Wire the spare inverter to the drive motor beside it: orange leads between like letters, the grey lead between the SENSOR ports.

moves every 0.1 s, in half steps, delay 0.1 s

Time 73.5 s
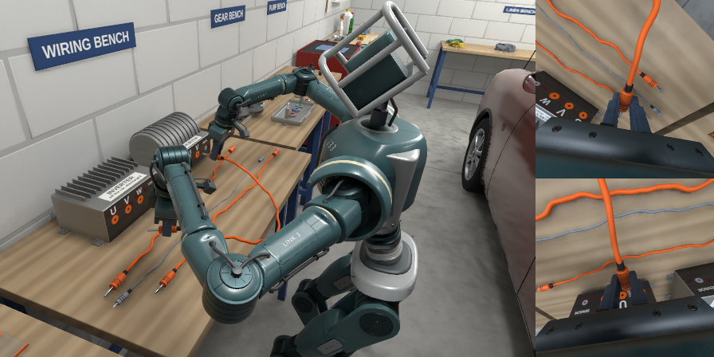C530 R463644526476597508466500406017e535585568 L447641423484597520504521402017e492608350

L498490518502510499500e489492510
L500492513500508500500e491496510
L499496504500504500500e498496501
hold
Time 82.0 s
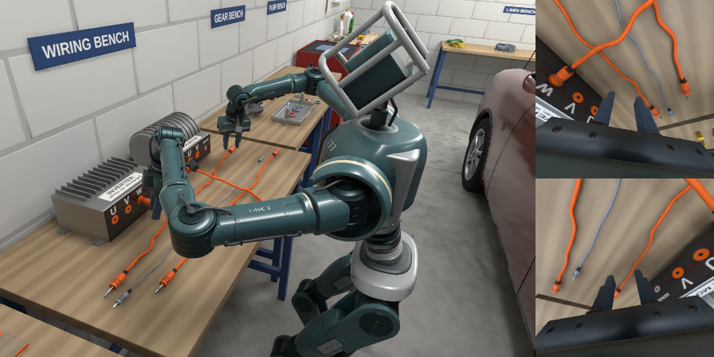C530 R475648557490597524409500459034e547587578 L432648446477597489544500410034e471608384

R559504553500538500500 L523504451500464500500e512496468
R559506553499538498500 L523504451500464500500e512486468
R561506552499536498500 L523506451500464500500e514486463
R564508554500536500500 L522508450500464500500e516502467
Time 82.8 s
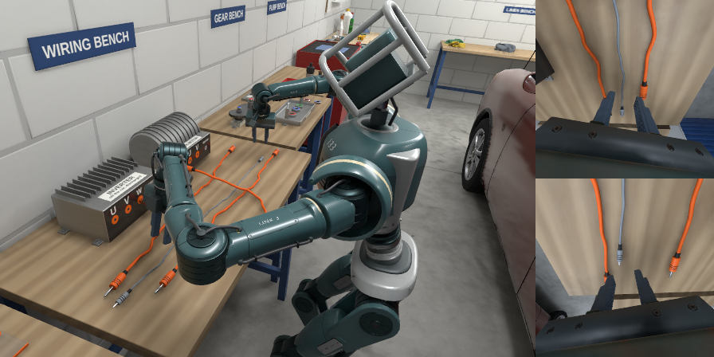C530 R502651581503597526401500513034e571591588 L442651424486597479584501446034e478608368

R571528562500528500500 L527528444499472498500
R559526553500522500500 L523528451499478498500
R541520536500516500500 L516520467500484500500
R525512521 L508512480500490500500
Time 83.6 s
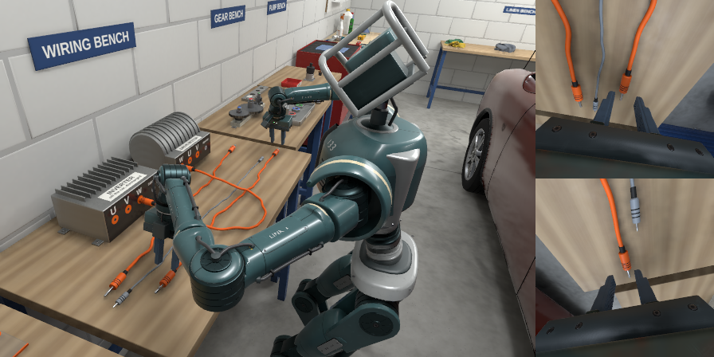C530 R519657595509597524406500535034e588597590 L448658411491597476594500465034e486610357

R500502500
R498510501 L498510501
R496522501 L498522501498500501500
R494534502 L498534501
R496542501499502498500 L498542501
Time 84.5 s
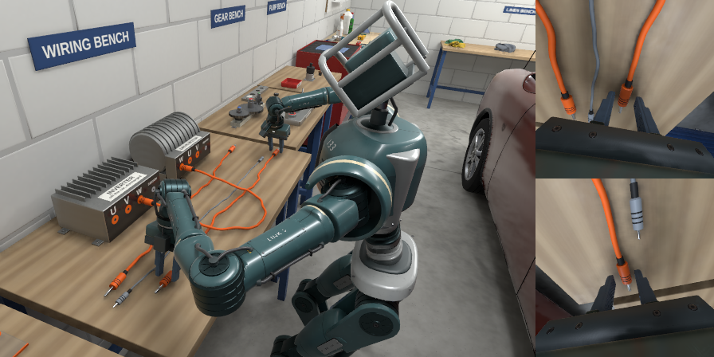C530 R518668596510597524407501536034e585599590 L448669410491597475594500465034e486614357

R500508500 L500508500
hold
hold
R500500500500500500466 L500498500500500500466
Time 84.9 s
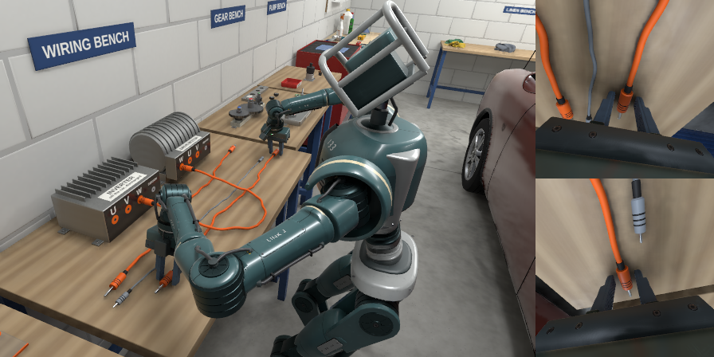C530 R518670596510597524407501536034e585600591 L448671411491596475594500465034e486615357

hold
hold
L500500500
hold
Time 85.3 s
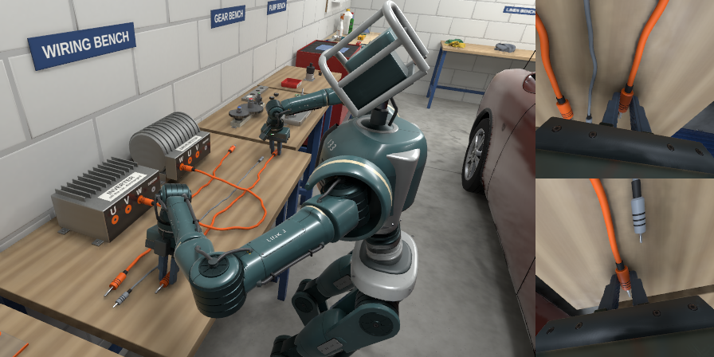C530 R518670596510597524407501536018e585600591 L448671411491596475594500465018e486615357

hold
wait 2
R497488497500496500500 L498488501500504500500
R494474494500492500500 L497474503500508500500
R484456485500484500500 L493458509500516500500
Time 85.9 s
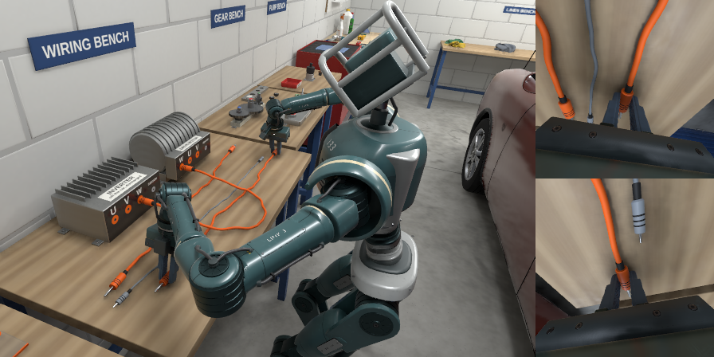C530 R517670596510597524406501535017e585600590 L448670411491596475593500464017e486615357

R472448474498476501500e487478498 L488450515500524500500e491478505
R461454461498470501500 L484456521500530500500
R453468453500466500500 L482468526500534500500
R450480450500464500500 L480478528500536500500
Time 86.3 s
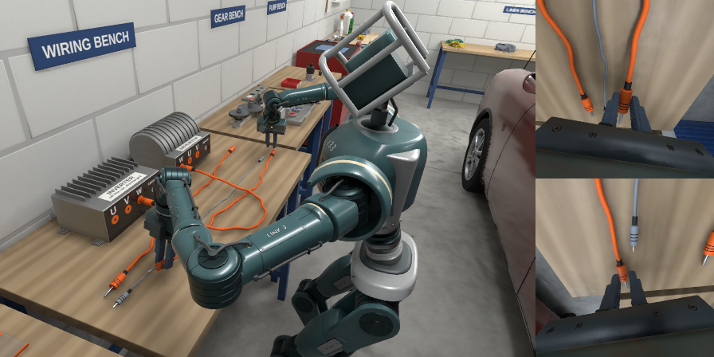C530 R511659589504597525401500516012e583596590 L445660414486596478585500447018e485611358

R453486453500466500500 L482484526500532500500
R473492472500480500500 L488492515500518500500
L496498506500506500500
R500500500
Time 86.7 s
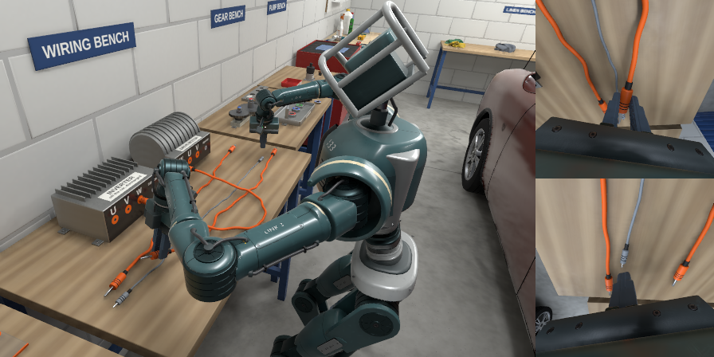C530 R503657581500597526400501497000e575594589 L442657419482596481574500432017e483610361

hold
R503500503500502500510 L500500500
R508500510500504500508
R519500523500510500522
R531500538500518500500
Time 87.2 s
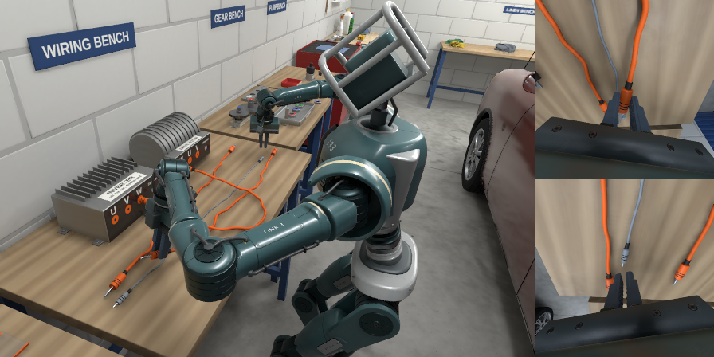C530 R504657582500597526400501498009e576594589 L442657419482596481573500432017e483610361

R541502549500524500526
R545504554500526500500
R540504547500522500500
R527504533500516500500
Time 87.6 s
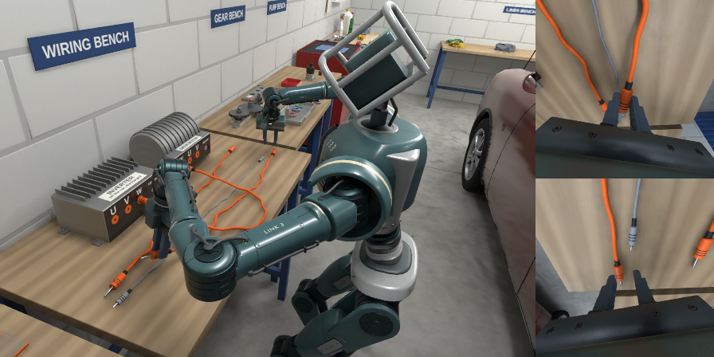C530 R512657592504597525401500514034e584596590 L442657419482596481573500432017e483610361

R515504518
R507502508502504499500
R504502505
R501500502
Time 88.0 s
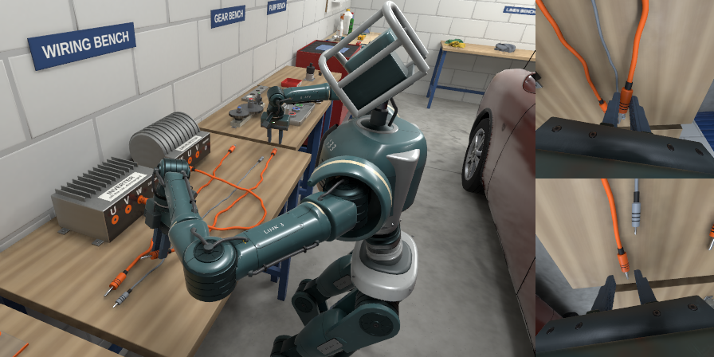C530 R516658596506597525402500521034e587597590 L442657419482596481574500432017e483610361

R500500500
hold
hold
R500510500
R500522500499502503500
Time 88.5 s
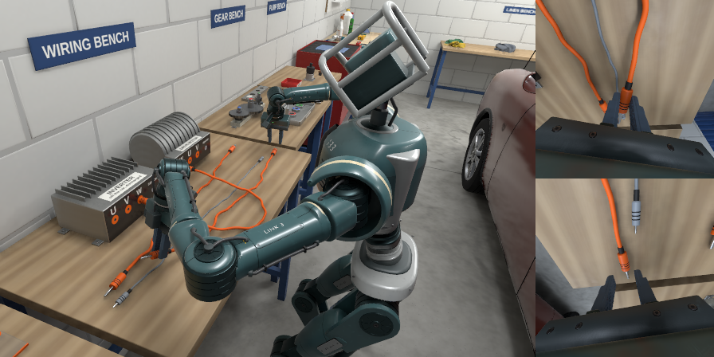C530 R516658597506597525402500522034e587598590 L442657419482596481574500432017e483610361

R498534501
R497540499500502500500
R499540498
R500534500
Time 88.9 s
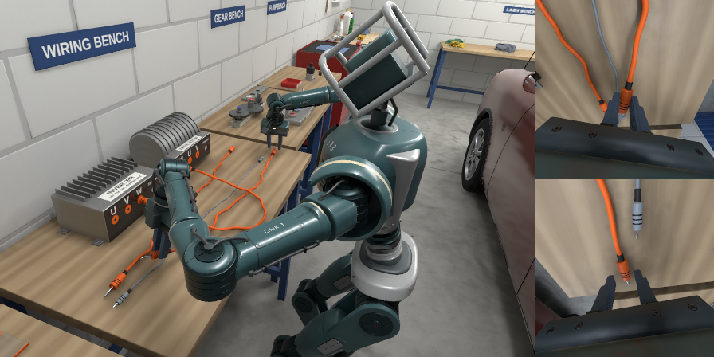C530 R515665596506597525403500523034e586599590 L442657419482596481574500432017e483610361

R500526500
R500516500
R500508500
hold
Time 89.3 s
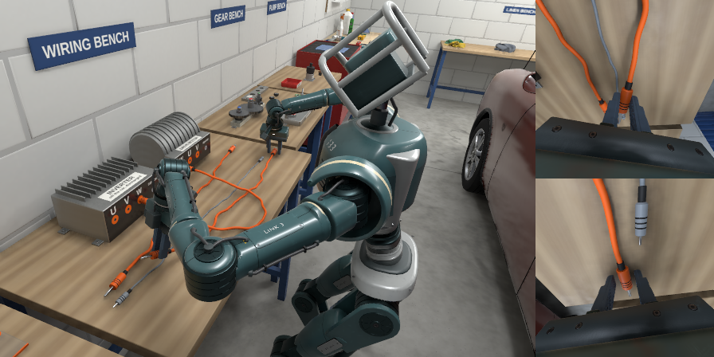C530 R515670596506597525403500523034e585600591 L442657419482596481574500432017e483610361

R500500500
R500500500500500500466
hold
hold
hold
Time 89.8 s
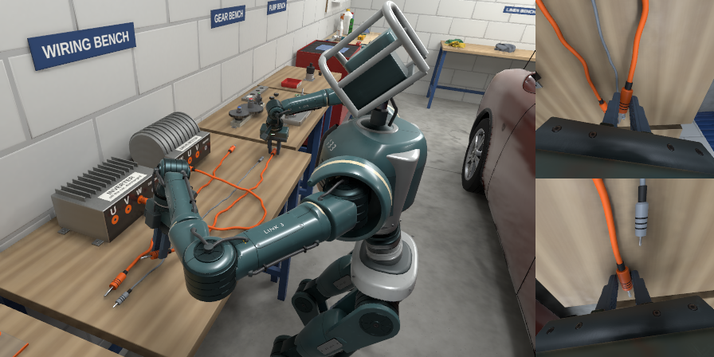C530 R515670596506597525403500523020e585600591 L442657419482596481574500432017e483610361

hold
hold
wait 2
R497488497500498500500 L498500501500502500500
R494474494500494500500 L497500503500506500500
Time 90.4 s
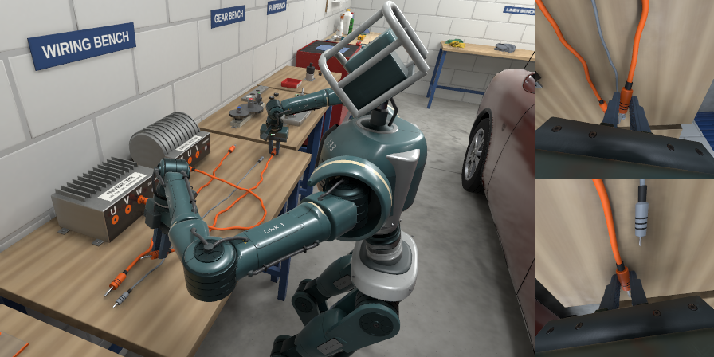C530 R515670596506597525403500523017e585600591 L442657419482596481573500432017e483610361

R483456483500484500500e497480499 L494498508500514500500
R472446470500474500500 L492496513500520500500
R459452455500468500500 L487496517500526500500
R449468446498466501500 L484496521500528500500
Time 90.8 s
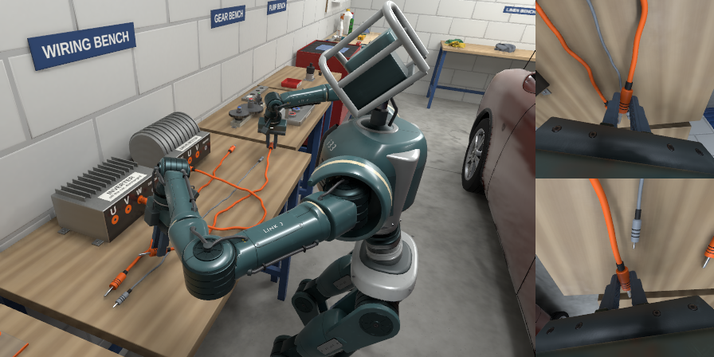C530 R511661592502597526400500509017e584597590 L440657421480596483565500424017e482610362

R446478443500464500500 L483496523500530500500
R444484439500462500500 L482496526502530499500
R444488437498462501500 L483496525502530499500
R444492437498464501500 L483496525500530500500
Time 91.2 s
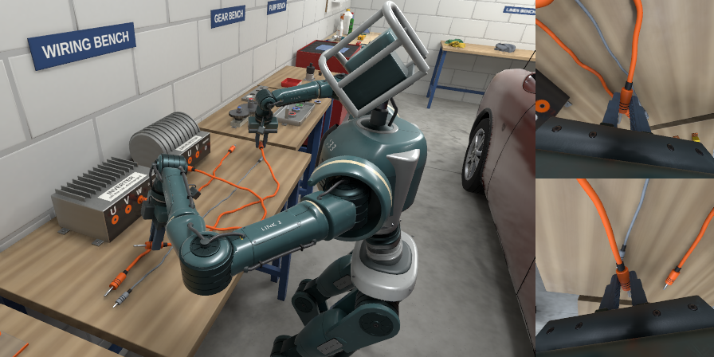C530 R499656579495597526402500482017e574594589 L437656426477597488547500412017e481610364

R444492437500464500500e445484484 L483496525500530500500
R444494437500464500500e442486480 L483496525500530500500
R444494437499464503500e446488479 L483496525500530500500
R443496435499462503500 L484496527500530500500
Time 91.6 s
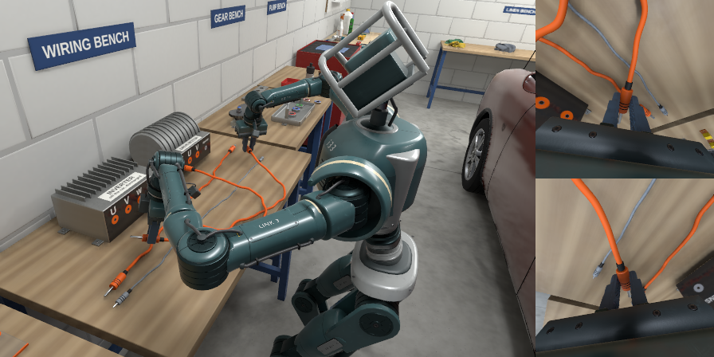C530 R489655568490597524409500459018e562591586 L434656430475597492529500404017e479610367

R444498439500462500500 L483496525500528500500
R444498437500462500500 L482496526500530500500
R444496437500464500500 L482496526500530500500
R444496439500464500500 L482496526500530500500
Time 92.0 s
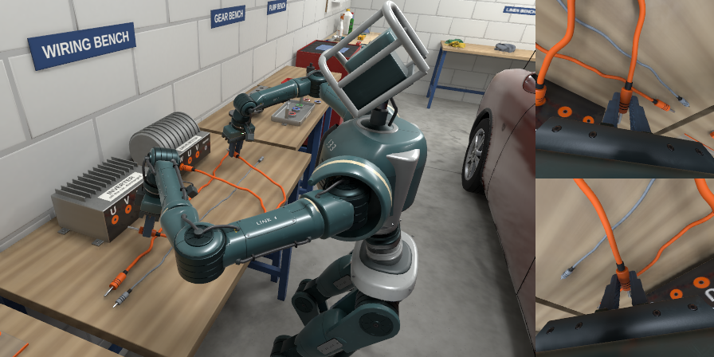C530 R475654553483597519426500433018e551590581 L429655437474597499504500400017e477610370

R445498441498464501500 L482496526500528500500
R446498445499466503500 L481498524500528500500
R451498452501468502500 L482500521502526499500
R456500461500472500500 L483500519500522500500
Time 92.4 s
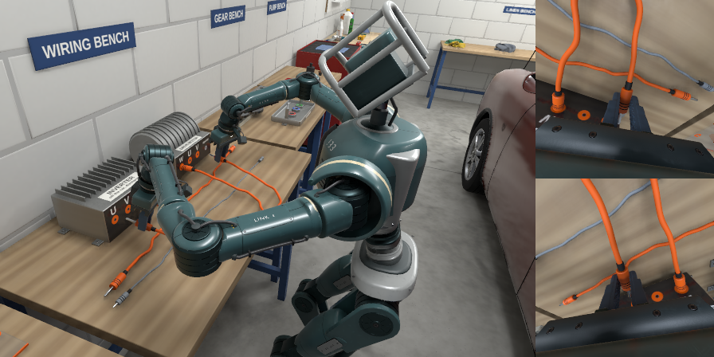C530 R463654541478597513446499416018e540591574 L425654442474597504483500401017e475610374

R459502470500474500500 L481502518500520500500e493494515
R463504479500476500500 L478504516500520500500
R471504491501482502500 L481504511500514500500
R483504500501490502500 L487506507500508500500
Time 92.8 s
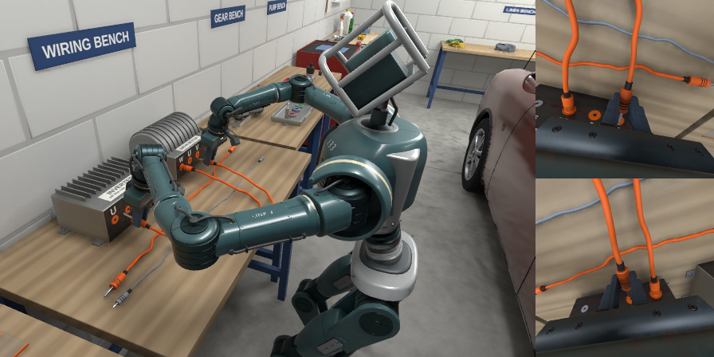C530 R455654535476597509463500407018e533592568 L421655446475597508469500405017e474609377

R492502503
R496500501 L496502501500502500500
hold
hold
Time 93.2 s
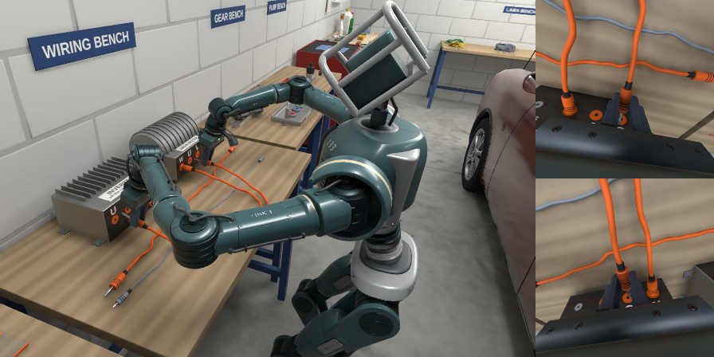C530 R453655535475597509466500406018e532593567 L420655446476597509466500406017e473610379

hold
R499502503499498498500 L499502498498500494500
R498506505 L497504497495500485500
R496510508 L493506498492500477500
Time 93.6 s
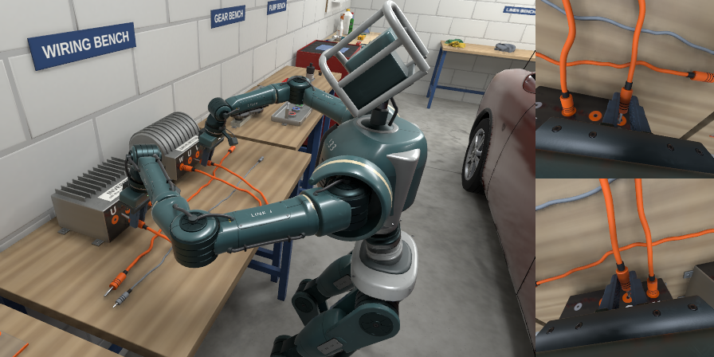C530 R453655535476597508466500406018e532593567 L420656446479597508466500406017e473610379

R495512510 L491506499490500472500
R491510510500498500500 L489506498490500472500
R489508510 L489506498490500478500
R487504507 L487504500493500487500
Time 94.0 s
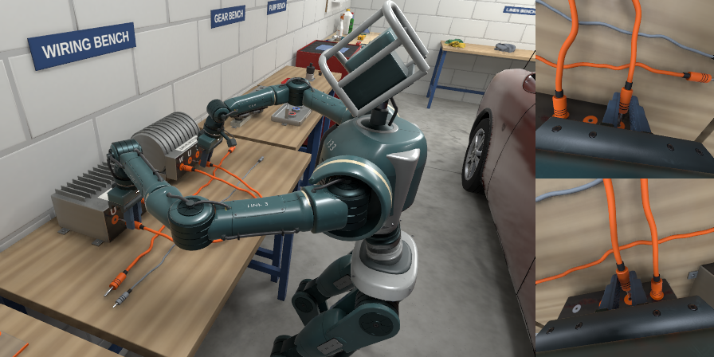C530 R451657537476597508467500406018e531595567 L417657446498600501466500406017e470609390

R487502505 L486502503498500494500
R485500505 L485500505499500498500
R485500505 L485500505
R482500509 L481498507
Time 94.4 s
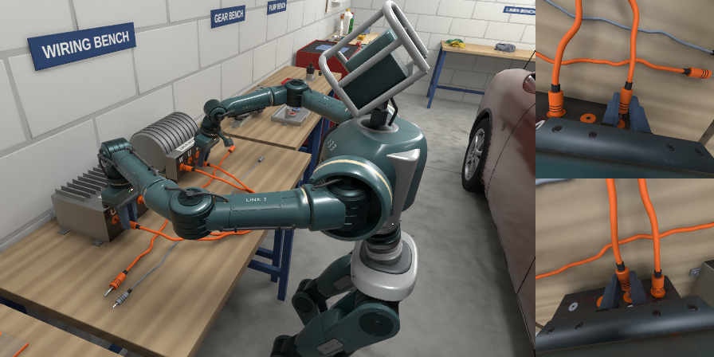C530 R448658539476597508467500406018e530595566 L414658447503600499466500406017e469608397

R479500507 L477500506
R477500508 L476500509
R474500509501500502500 L474500509
R472500510 L471500508
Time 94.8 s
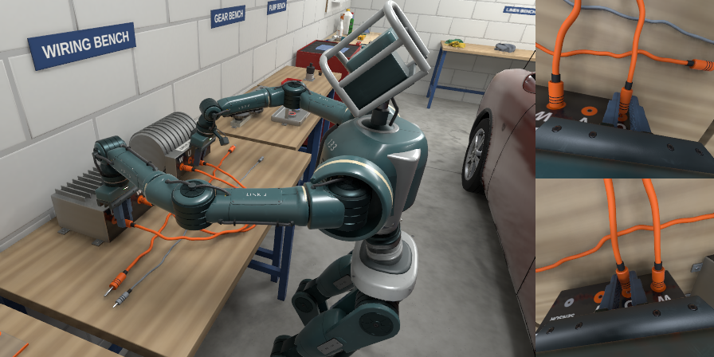C530 R445658540477597507467499406018e527596563 L411657448503600499466500406017e468608403

R469500513 L469500509
R465500515 L467500510
R472500512 L473500508
R477500508
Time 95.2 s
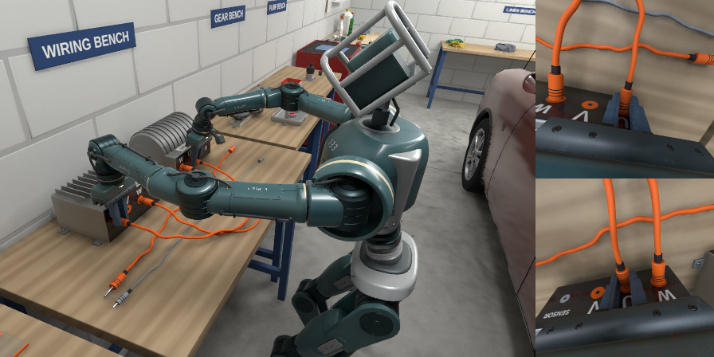C530 R442658541478597507467500406018e525597560 L408657449505600498466500406017e469607411

hold
hold
R493500505 L490500501
R504500501 L504500499
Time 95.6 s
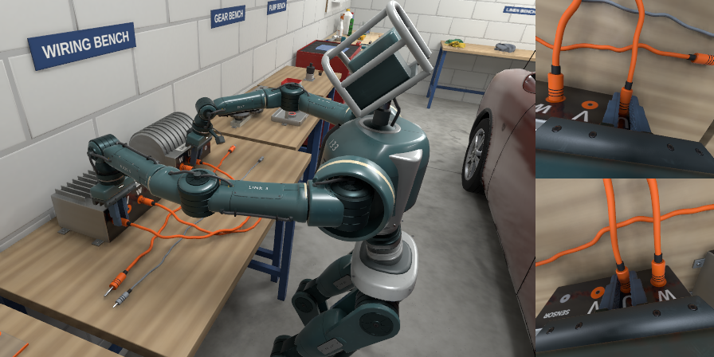C530 R442658541477597507467500406017e525598560 L408657449505600498466500406017e469607412

R506500498501500504500 L506500498
hold
hold
hold
hold
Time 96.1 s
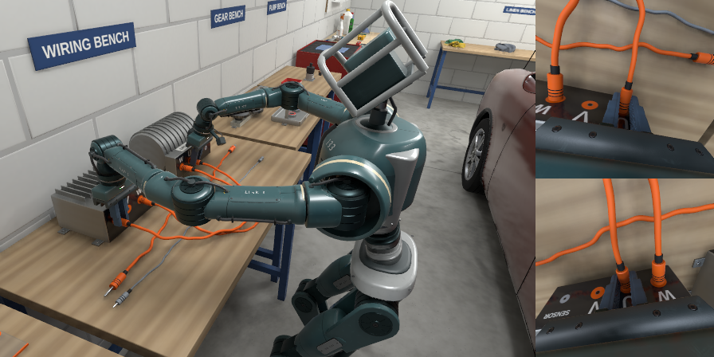C530 R442658541475597508467499406017e526597562 L408658449502600499466500406017e468607406

L502498499 B500500500
hold
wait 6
R506500500500500500517 L502498499500500500517
hold
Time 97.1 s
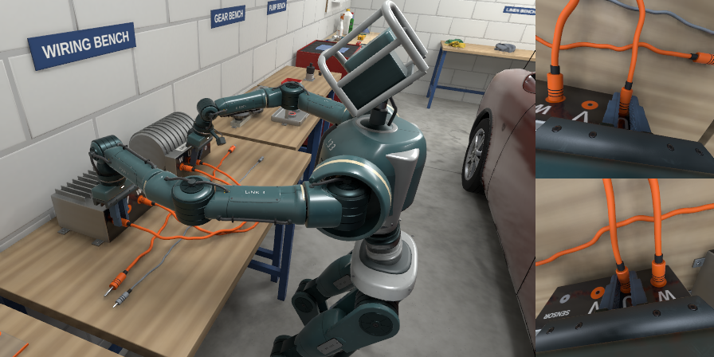C530 R442658541475597508467499406017e526597562 L408658449502600499466500406017e468607406

hold
hold
R500496500 L500498500
R504486499500502500500 L506488498500498500500
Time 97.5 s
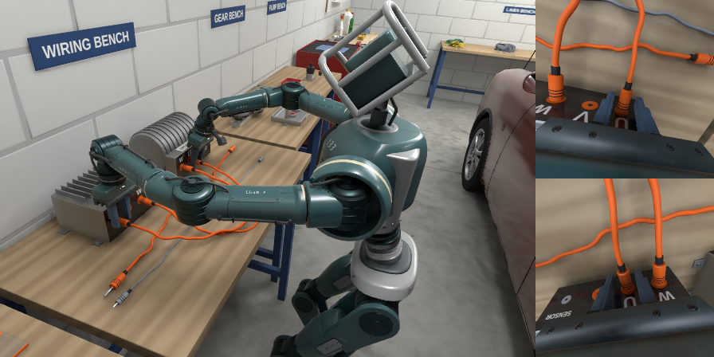C530 R443658541475597508467499406034e527597562 L408657449502600499466500406034e468607406

R510474499500506500500 L513474493500494500500
R522460501500514500500 L516460486499486503500
R530454506500524500500 L518454479499478504500
R538464516500530500500 L517466471498472505500
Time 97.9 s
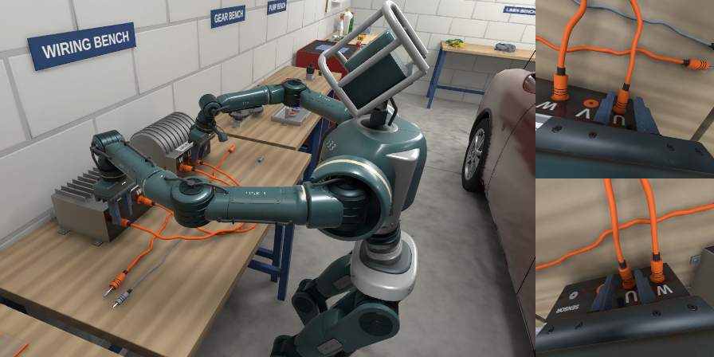C530 R445653541476597509462500407034e528594564 L410652447502600499471499404034e468606402

R540480524499536498500 L515480465498468505500
R542492528499538498500 L512492464498466505500
R542496528499538498497 L512494464496466508497
R542498528500536500500 L512496464496466508500
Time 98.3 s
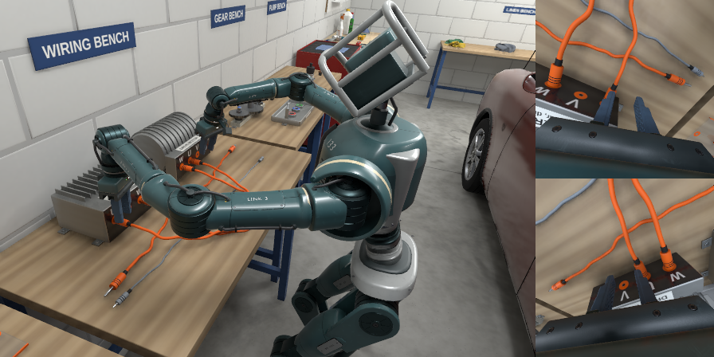C530 R453647545479597515440500420034e533590568 L414647440498600497493497400034e469605392

R540500528500536500500 L510498462498466505500
R541500530500536500500 L510502462498466505500
R541500530499538498500 L510502462496466506500e512498464
R542502529499538498500 L512502462496466508500e512498464
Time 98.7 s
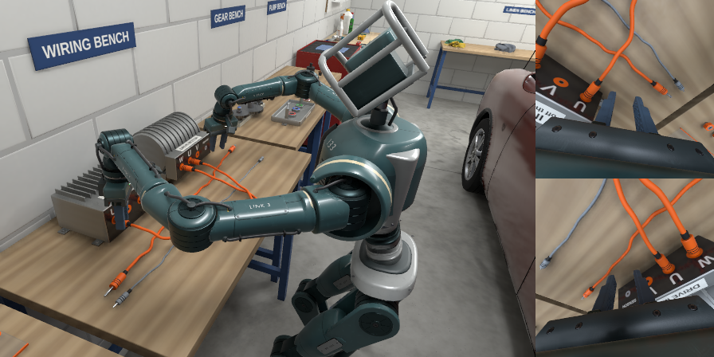C530 R461647550483597520423500436031e539589573 L416647433495600495516495401031e471606384

R542504528500538500500 L510502462498466507500e514498463
R542504528500536500500 L510502462498468505500
R542502529500536500497 L510502462496468506497
R542502529499536498500 L512504462496466506500
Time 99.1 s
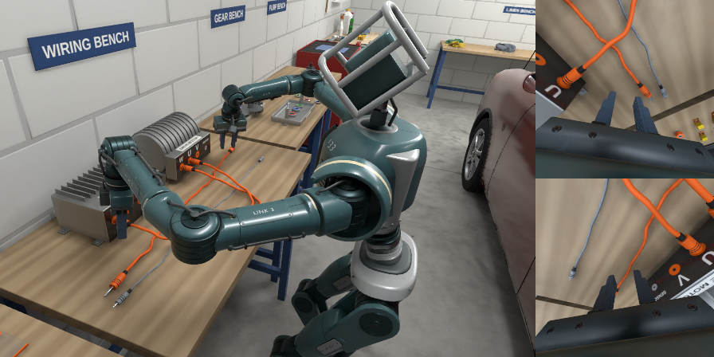C530 R471648557490597524407500463031e544589577 L418647424491599490543495410031e474605376

R542504529499538498500e527496516 L514504461498466507500
R542506529500538500500e527498516 L513506459498466507500
R545508531500536500500e531498516 L513508459496466506500
R547510530499536498500e531504516 L512510457496466506500
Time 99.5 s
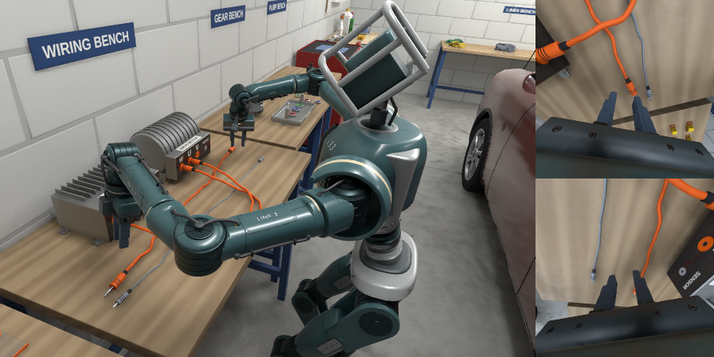C530 R479648563497597525401500487028e550588580 L420648417490599486562496421028e477606370

R548510532499538498500e531506516 L512512457498466507500
R550514533500538500500 L514516455498466507500
R553520534500536500500 L515522452496468506500
R556530537500534500500 L516532450496470506500
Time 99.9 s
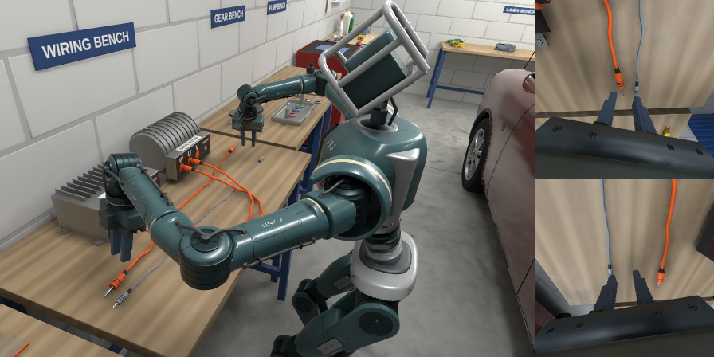C530 R491651571505597525402500518028e558589584 L423651406489598481582498442028e481607363

R554534538501530497500 L516538450498472505500
R539528526501520497500 L512530464499480503500
R524516515500512500500 L507518478501490502500
R511508507 L503510490500496500500
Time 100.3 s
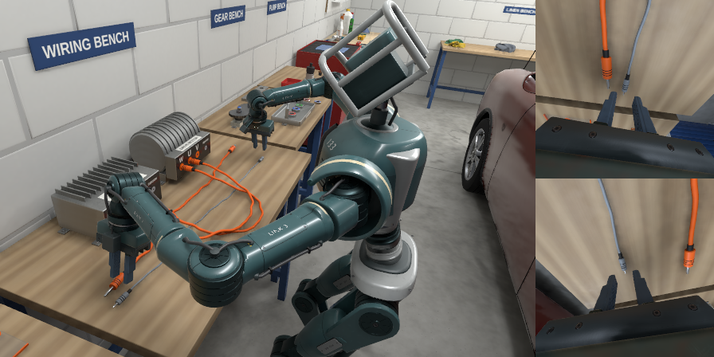C530 R501657578510597524408501538028e567593587 L426658397490597477591500460028e485609357

R505504502500502500500 L501504496500498500500
R501502502
hold
hold
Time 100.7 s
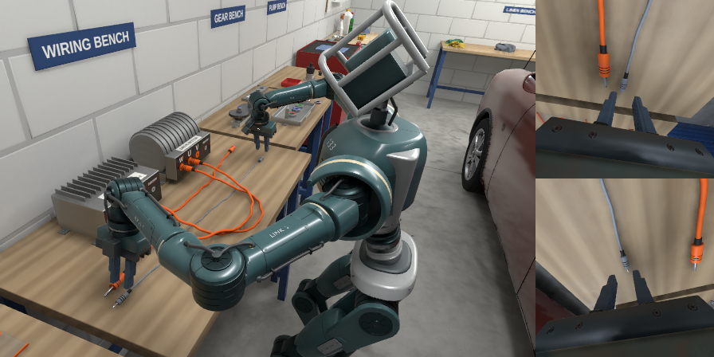C530 R503658579511597523409500541028e568594588 L427659395490597477592500462028e486609356

R500500500 L500502500
R497510499500498500500 L498510501
R497522499 L496522501498498501500
R496534499500496500500 L496532501
R496540501500496500500 L496540501
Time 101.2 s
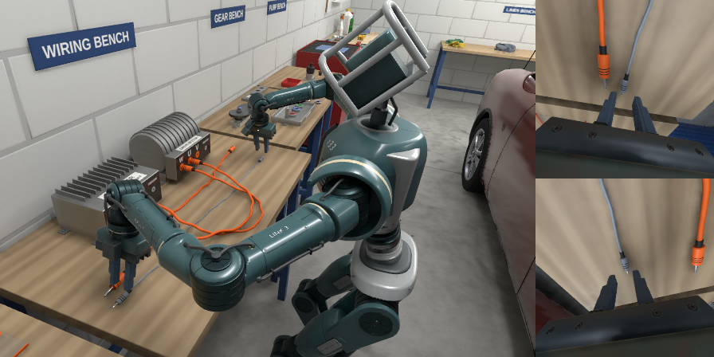C530 R503660578511597523408500540028e568594588 L426661395490597476593500462028e486610357

R498538501 L496538501
R500536500 L498536501
R499526498501498502500 L500524500
R500516500 L502516499
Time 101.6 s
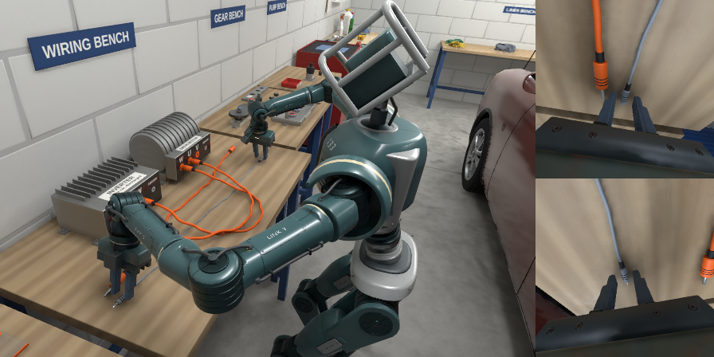C530 R502668579510597524408500539028e566597588 L426669396490597476593500462028e486613358

R500506500500500500500 L500508500
hold
hold
R500500500500500500472 L500500500500500500472
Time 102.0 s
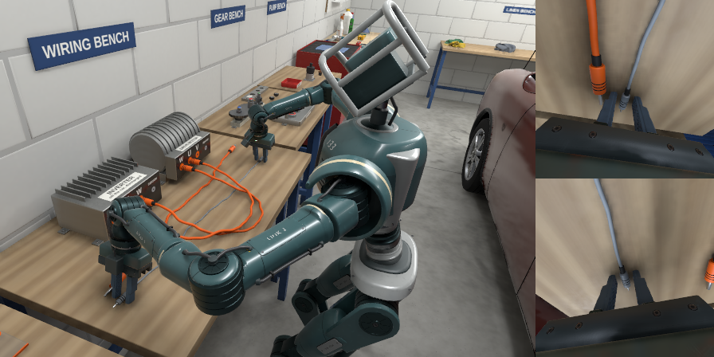C530 R502671579510597524408500538028e566598588 L426671395490597476593500463028e486614358

hold
hold
hold
hold
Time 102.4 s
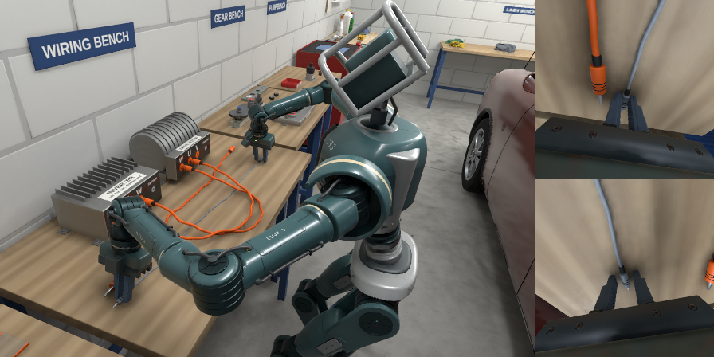C530 R502671579510597524408500538028e566598588 L426671396490597476593500462012e486614358

hold
hold
hold
hold
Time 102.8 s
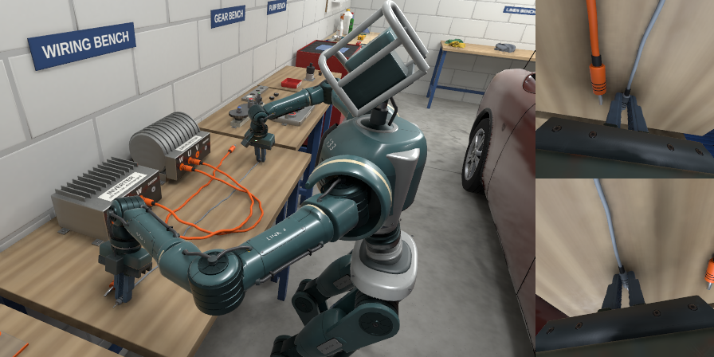C530 R502671579510597524408500538012e566598588 L426671396490597476593500462011e486614358

hold
R497488499500496500500 L499488503500504500500
R495474498500492500500 L499474509500508500500
R488456496500484500500 L501456525500516500500
R482448496500476500500e501474497 L504448541500524500500
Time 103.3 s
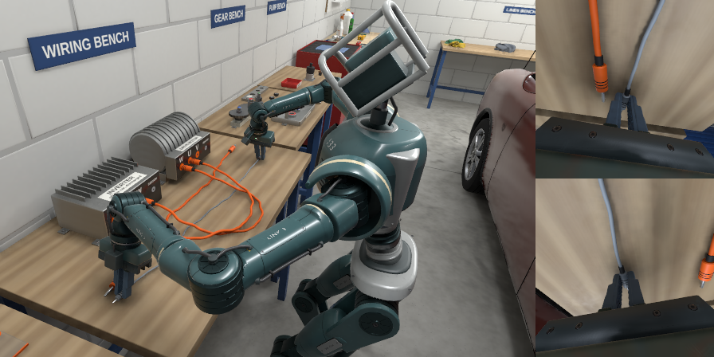C530 R501667578509597524406500534011e566597588 L426668397489597476591500459011e486613358

R476454492500468500500 L504454558500530500500e483486519
R471466489500464500500 L503466569500532500500e478484527
R468478488500462500500 L506478576499534498500
R466484489500464500500 L507484578499536498500
